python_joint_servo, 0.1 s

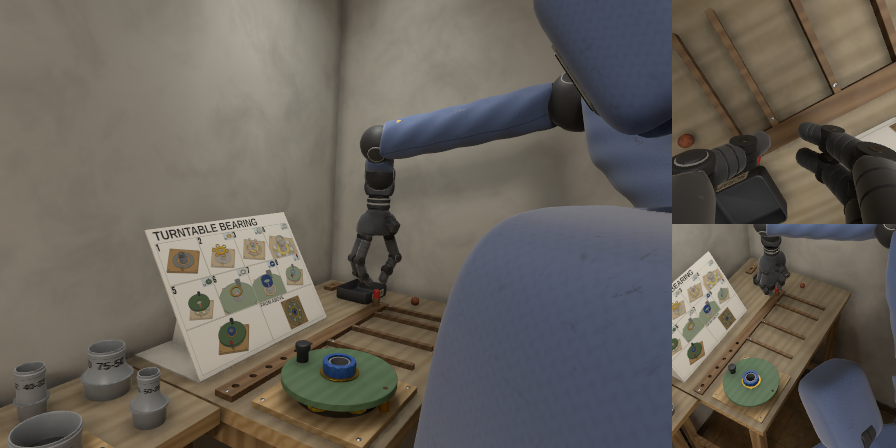R joints 126 17 -128 81 -70 39 51, 885 -122 114, -2 0 -100, -13 99 1, 28, tips 0 -26 177, 15 24 178, -15 24 178. Torso joints 491. Base. Camera -158 345 417, 94 -32 -15, -32 -95 4
arm.servo_j([2.200, 0.294, -2.240, 1.408, -1.225, 0.673, 0.896])
arm.gripper.move(0.028)
arm.move_thumb(0.000, -0.026, 0.177)
arm.move_index(0.015, 0.024, 0.178)
arm.move_middle(-0.015, 0.024, 0.178)
torso.move(0.491)
base.move(0.000, 0.000, 0.000)

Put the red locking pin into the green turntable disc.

arm.servo_j([2.170, 0.259, -2.297, 1.265, -1.230, 0.713, 0.759])
arm.move_index(0.015, 0.025, 0.178)
arm.move_middle(-0.015, 0.025, 0.178)
